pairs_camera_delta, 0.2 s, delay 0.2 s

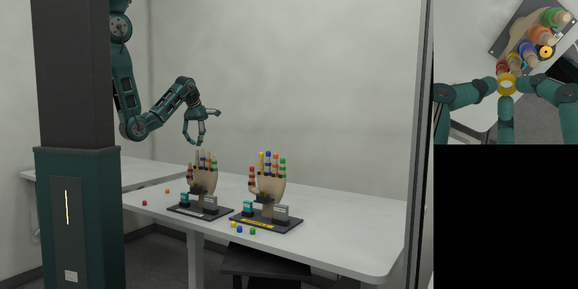R -85 -10 1453, 1 99 14, -52 13 -84, 18, tips 0 -19 152, 18 10 152, -10 6 149. Base. Camera 459, 0 -99 -14

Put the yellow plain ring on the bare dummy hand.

position x=-5 y=+10 z=-13 rotation rx=-0.5 ry=+1.9 rz=+0.4 grip=-15 thumb thumb_x=+0 thumb_y=+6 thumb_z=-2 index index_x=-7 index_y=-4 index_z=-3 middle middle_x=+0 middle_y=+0 middle_z=+0 | base forward=+0 left=+0 turn_left=+0.0
